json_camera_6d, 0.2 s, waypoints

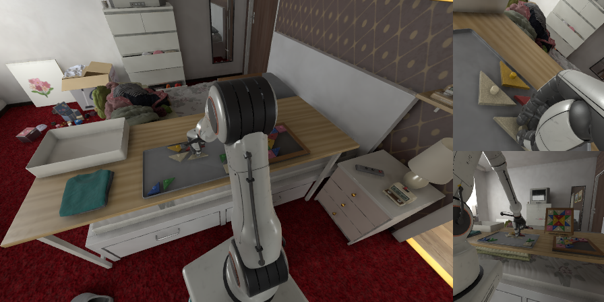R -163 6 954, -2 67 74, -50 -65 57, 5, tips 21 52 176, 34 78 178, 9 79 178, -14 57 86, -30 57 77. Base. Camera 728, 0 -69 -72
{"arm": {"position": [-0.163, 0.006, 0.954], "rotation": [-0.863, 0.360, -0.353, -0.504, -0.650, 0.569], "gripper": 0.005, "thumb": [0.021, 0.052, 0.176], "index": [0.034, 0.078, 0.178], "middle": [0.009, 0.079, 0.178], "ring": [-0.014, 0.057, 0.086], "little": [-0.030, 0.057, 0.077]}, "base": [0.000, 0.000, 0.000]}

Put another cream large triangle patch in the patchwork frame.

{"arm": {"position": [-0.163, -0.001, 0.946], "rotation": [-0.863, 0.361, -0.353, -0.504, -0.649, 0.570], "gripper": 0.000, "thumb": [0.021, 0.056, 0.175], "index": [0.033, 0.076, 0.178], "middle": [0.009, 0.077, 0.177], "ring": [-0.014, 0.058, 0.084], "little": [-0.029, 0.058, 0.075]}, "base": [0.000, 0.000, 0.000]}
